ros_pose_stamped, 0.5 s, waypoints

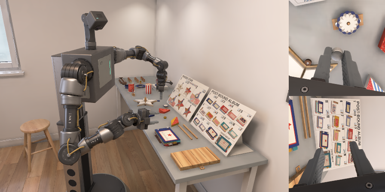R 462 -88 196, 72 67 -16, 5 18 98, 43. L 424 554 83, 0 0 -100, 8 -100 0, 19. Base. Camera 586 -1193 731, -16 93 -34, 98 18 1
right_pose: {position: {x: 0.4625, y: -0.0878, z: 0.1963}, orientation: {x: 0.267, y: 0.713, z: 0.581, w: 0.288}}
right_gripper: {position: 0.0432}
left_pose: {position: {x: 0.4244, y: 0.5543, z: 0.0831}, orientation: {x: -0.999, y: -0.038, z: -0.001, w: 0.002}}
left_gripper: {position: 0.0187}
base: {forward: 0.0000, left: 0.0000, turn_left: 0.000}

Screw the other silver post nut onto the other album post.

right_pose: {position: {x: 0.4623, y: -0.0878, z: 0.1964}, orientation: {x: 0.267, y: 0.713, z: 0.582, w: 0.287}}
left_pose: {position: {x: 0.4316, y: 0.3384, z: 0.0818}, orientation: {x: -0.974, y: -0.226, z: 0.001, w: 0.002}}
left_gripper: {position: 0.0000}
base: {forward: 0.0002, left: 0.0000, turn_left: 0.000}
